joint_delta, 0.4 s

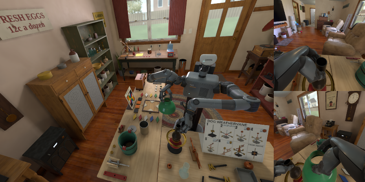R joints 32 85 12 132 -109 94 -72, 468 -211 411, 50 43 -75, 66 -75 1, 50, tips 17 13 123, 27 79 125, 6 78 124, -14 42 57. L joints 96 46 -76 100 -127 71 -49, 610 -65 286, 37 -53 -76, -82 -58 1, 31, tips 17 -22 123, 26 -70 125, 6 -70 124, -13 -41 64. Torso joints 619. Base. Camera 1200 1 1074, -66 -46 -59, -50 86 -11

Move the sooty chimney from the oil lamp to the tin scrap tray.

R501501501501501501501485t503525495i499486498m500488497r500499500 L527520525492544519465485t503471492i499517496m500515495r500500495
